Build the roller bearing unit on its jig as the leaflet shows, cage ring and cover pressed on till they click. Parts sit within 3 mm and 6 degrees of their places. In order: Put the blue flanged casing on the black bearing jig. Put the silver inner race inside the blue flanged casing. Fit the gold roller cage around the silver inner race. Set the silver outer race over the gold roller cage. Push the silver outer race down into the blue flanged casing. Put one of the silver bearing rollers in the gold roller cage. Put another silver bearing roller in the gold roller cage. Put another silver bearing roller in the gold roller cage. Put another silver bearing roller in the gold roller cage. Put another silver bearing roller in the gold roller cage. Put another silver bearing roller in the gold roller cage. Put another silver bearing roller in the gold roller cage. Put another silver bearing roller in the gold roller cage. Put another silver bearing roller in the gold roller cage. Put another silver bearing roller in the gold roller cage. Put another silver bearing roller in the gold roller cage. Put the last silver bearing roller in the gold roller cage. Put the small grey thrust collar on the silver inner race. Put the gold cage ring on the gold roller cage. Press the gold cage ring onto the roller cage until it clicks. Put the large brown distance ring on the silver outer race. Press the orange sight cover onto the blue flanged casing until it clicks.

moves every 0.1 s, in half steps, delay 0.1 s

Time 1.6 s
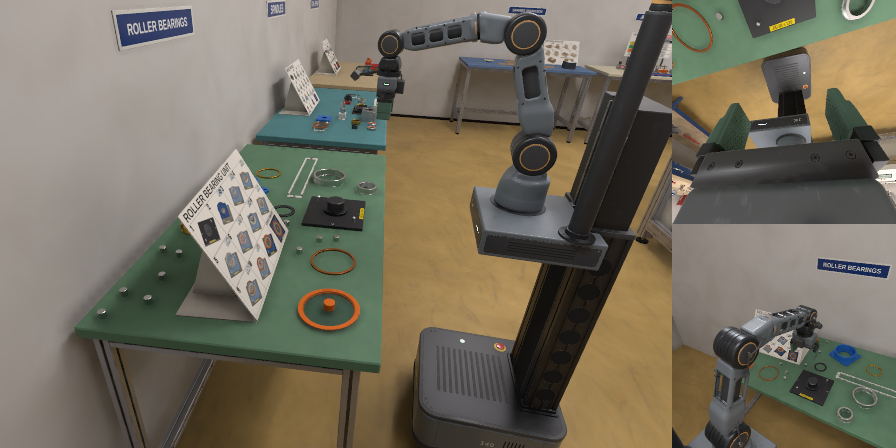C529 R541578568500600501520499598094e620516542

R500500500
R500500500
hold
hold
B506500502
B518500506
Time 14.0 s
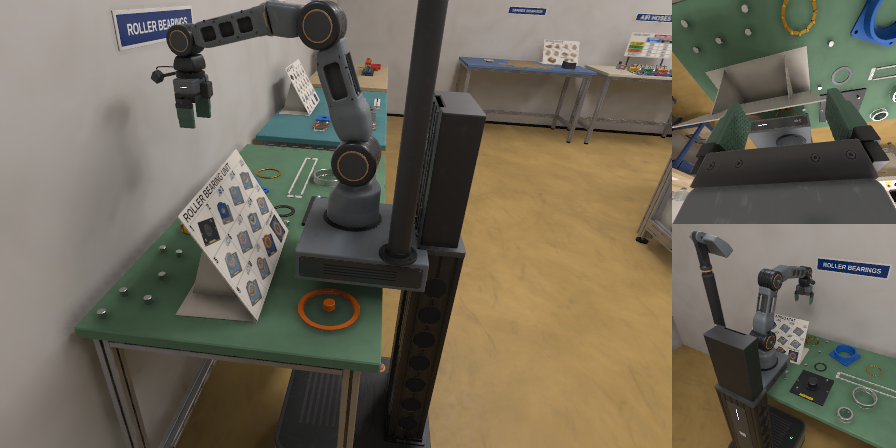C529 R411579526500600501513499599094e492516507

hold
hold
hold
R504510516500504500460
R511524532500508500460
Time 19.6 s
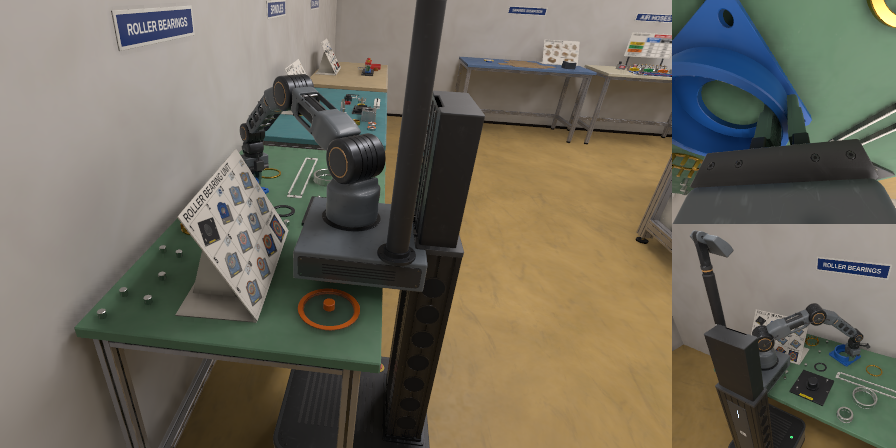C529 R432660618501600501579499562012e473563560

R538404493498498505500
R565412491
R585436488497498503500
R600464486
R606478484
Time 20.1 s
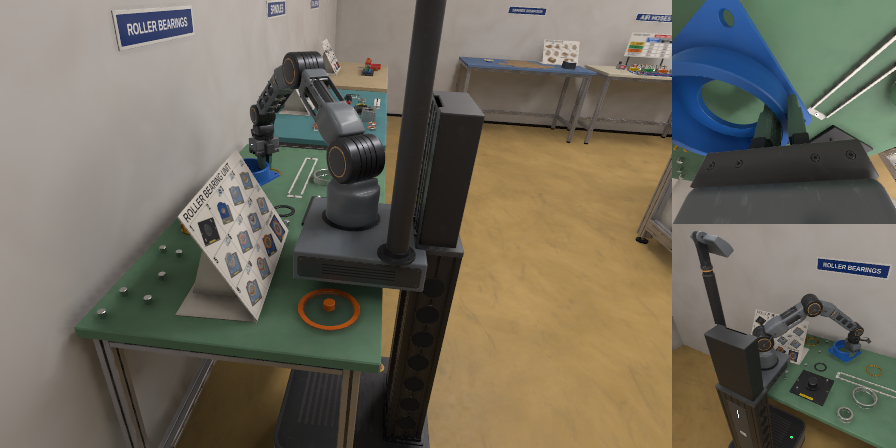C529 R450642616501600502577499563012e484544555

R606488480
R606492475497498503500
R605494471
R603494466
R600494460496500501500
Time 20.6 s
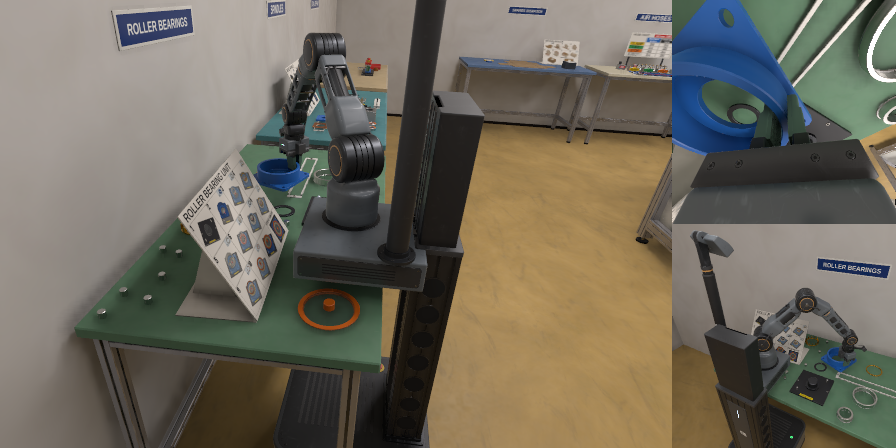C529 R475642610500600502577499564012e498533551

R598494455
R596494449497498503500
R595494445
R594496444
R591500442
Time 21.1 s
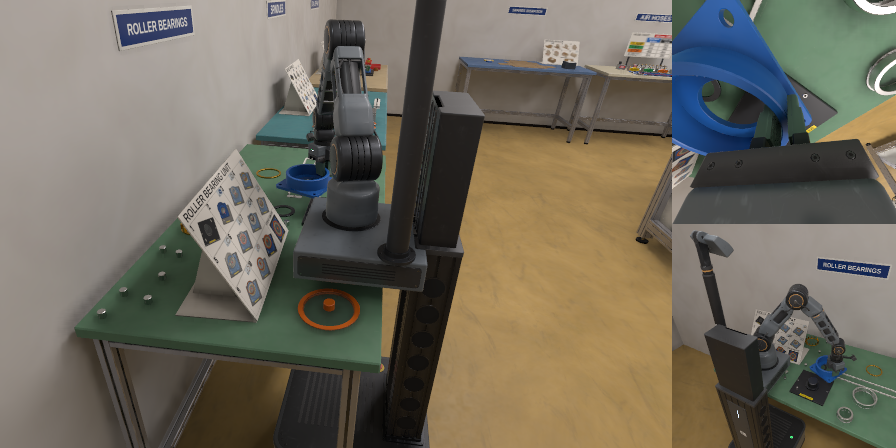C529 R501642597501600502576498565012e510525544

R587508442494500502500
R580516447
R553526464497498503500
R523532482
R504524494
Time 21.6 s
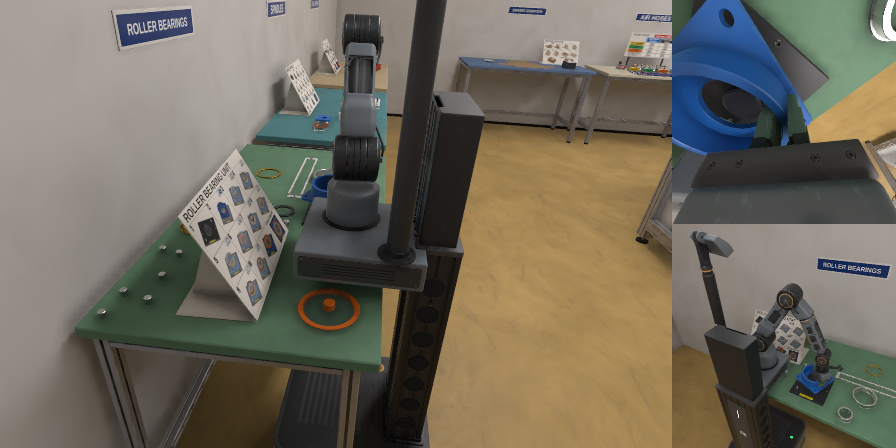C529 R520648585500600502575498566012e518525544

R501512497
hold
hold
R497494499495500504500
hold
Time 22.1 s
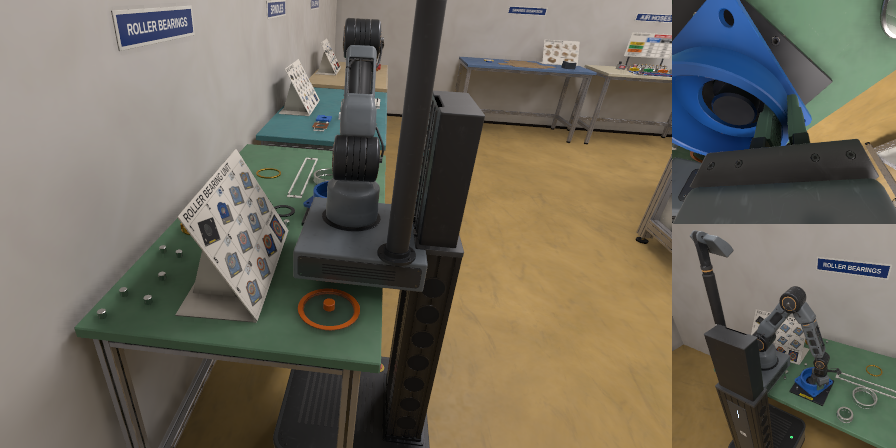C529 R520651585501600502575499566012e518526546

hold
hold
R507496491493514505500
R510496483491526506500
R510494483494524507500
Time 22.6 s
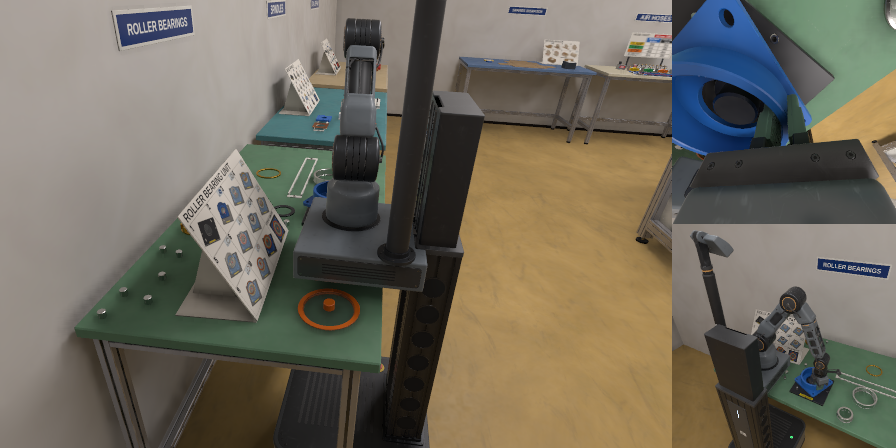C529 R521651584499600499581502559012e519526546

R506494489495514504500
R504494494495506504500
hold
hold
hold
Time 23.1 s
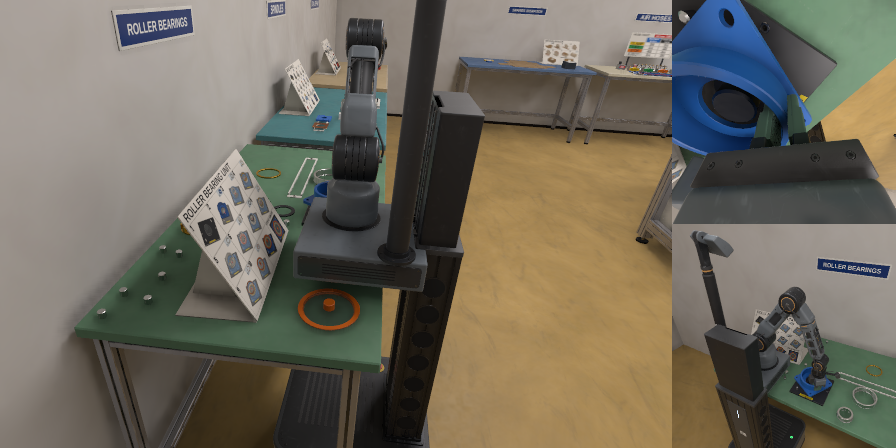C529 R522651582498600498585503553012e520526545

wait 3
R499494496
hold
R497494499498502505500
hold
hold
R503494492499512503500
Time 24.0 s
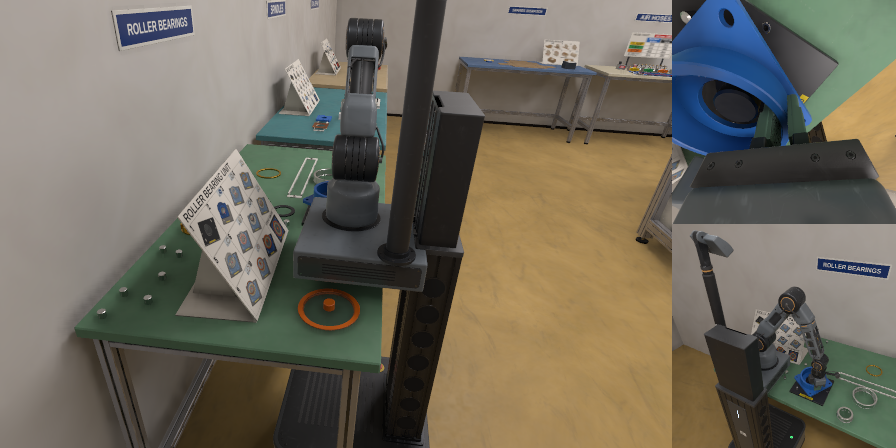C529 R522651582497600498585503553012e520526545

R507494486498524501500
R507494484498528501500
R506494487499524503500
R504494490499516503500
R502494493499508503500
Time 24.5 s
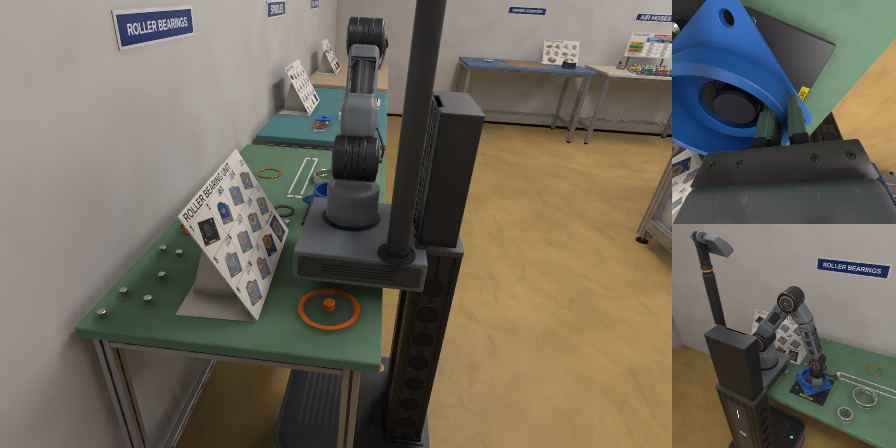C529 R523651579499600500594501535012e520525544

hold
hold
hold
R500494500500502504500
hold
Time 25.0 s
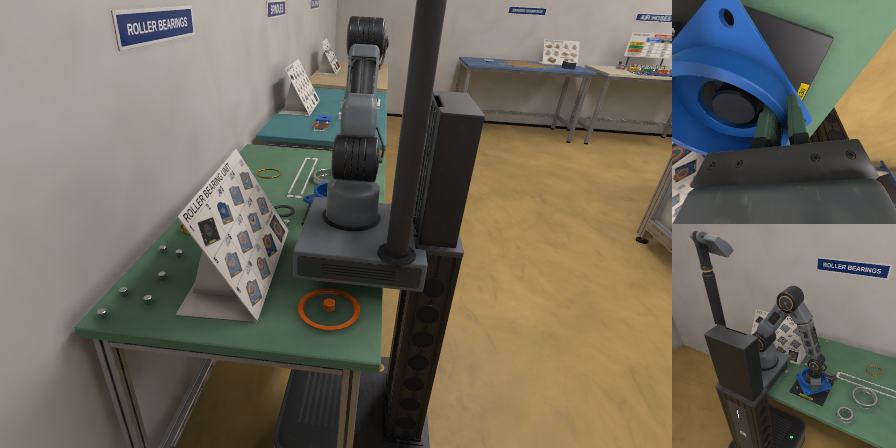C529 R524651579499600500595501532012e520525543

R499494498
hold
hold
R502500493498510505500
R503506486498520505500
R504510488497518503500
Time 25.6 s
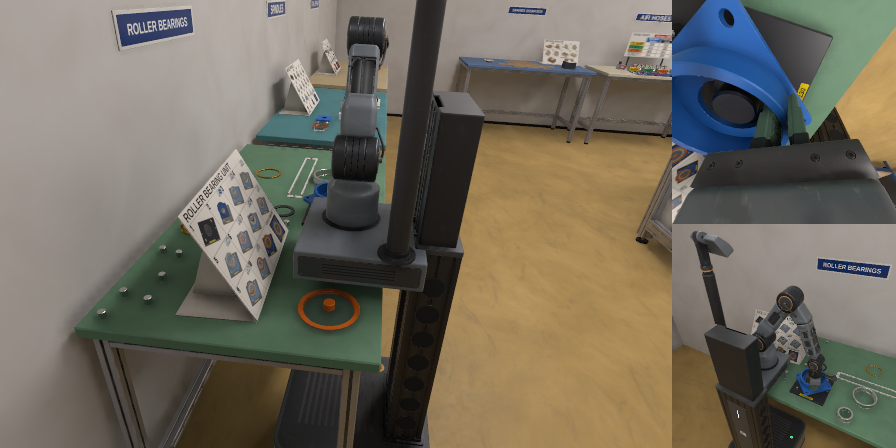C529 R524652577498600500597502525012e521525544

R502510493
R499514498500502504500
R499516498
R500516500
R500512500
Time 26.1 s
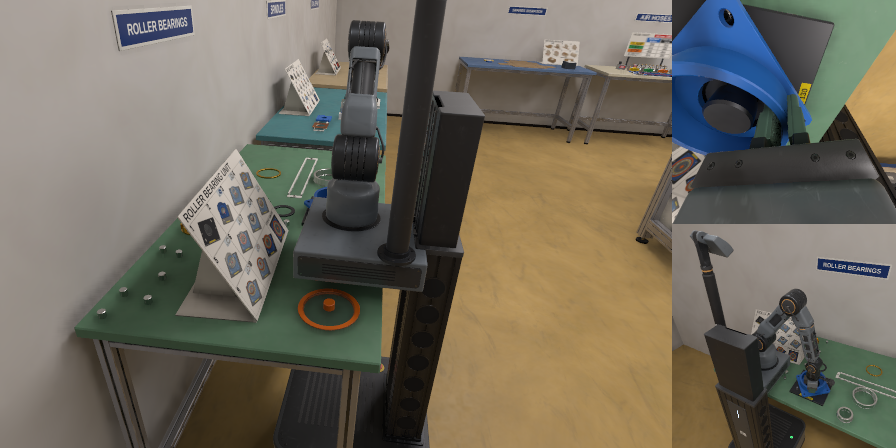C529 R524657577499600500598501521012e522529549

R500504500
hold
hold
R497500499500500500512
hold
